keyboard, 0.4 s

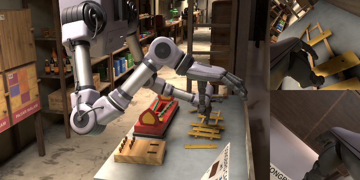R 238 289 832, 34 93 -10, 92 -36 -15, 96, tips 15 -12 123, 26 105 124, 5 106 125, -16 106 122, -40 102 103. L 388 676 1638, 0 100 0, -20 0 -98, 29, tips 15 -16 125, 23 -77 126, 5 -44 74, -11 -40 66, -27 -38 59. Base. Camera 728, -1 29 96, 100 3 0

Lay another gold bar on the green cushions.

L> f22
